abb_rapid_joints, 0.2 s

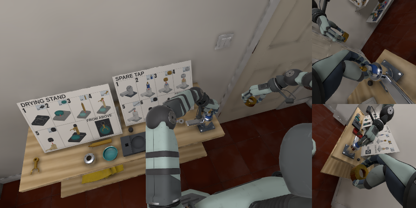R joints 151 41 -15 98 -16 -43 -89, 466 -355 186, 2 1 -100, 44 90 1, 44, tips 11 10 104, 20 65 105, 5 67 105, -8 36 47. L joints 110 -9 44 70 2 -32 -78, 490 -157 125, 3 -3 -100, 12 99 -3, 17, tips 13 -25 104, 19 -52 105, 5 -55 105, -8 -36 47. Torso joints 777. Base. Camera 109 218 909, 55 -13 -83, -28 -96 -3
T_ROB_R: MoveAbsJ [150.7,41.4,-14.9,98.3,-16.2,-43.0,-88.9], vmax, fine, tool0;
T_ROB_R: g_MoveTo 43.6;
T_ROB_R: Set_thumb [11.3,9.7,104.3];
T_ROB_R: Set_index [19.6,65.2,105.5];
T_ROB_R: Set_middle [5.4,66.6,105.1];
T_ROB_R: Set_ring [-8.3,35.8,47.1];
T_ROB_L: MoveAbsJ [110.0,-8.9,44.3,70.1,1.8,-32.2,-77.6], vmax, fine, tool0;
T_ROB_L: g_MoveTo 16.6;
T_ROB_L: Set_thumb [13.1,-24.6,104.2];
T_ROB_L: Set_index [19.4,-52.4,104.6];
T_ROB_L: Set_middle [5.4,-55.3,105.2];
T_ROB_L: Set_ring [-8.2,-35.7,47.1];
Set_torso [776.8];
Set_base [0.0,0.0,0.0];

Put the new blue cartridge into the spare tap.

T_ROB_R: MoveAbsJ [150.8,41.4,-14.9,98.3,-16.2,-43.0,-88.9], vmax, fine, tool0;
T_ROB_R: g_MoveTo 28.5;
T_ROB_R: Set_thumb [14.3,32.7,100.3];
T_ROB_R: Set_index [18.3,54.9,103.2];
T_ROB_R: Set_middle [5.6,54.5,101.6];
T_ROB_R: Set_ring [-8.3,35.8,47.0];
T_ROB_L: MoveAbsJ [109.4,-9.1,43.9,70.0,1.6,-31.7,-77.8], vmax, fine, tool0;
T_ROB_L: g_MoveTo 1.6;
T_ROB_L: Set_thumb [13.4,-35.1,101.2];
T_ROB_L: Set_index [18.6,-48.1,103.2];
T_ROB_L: Set_middle [5.3,-49.2,103.0];
Set_base [0.1,0.0,0.0];
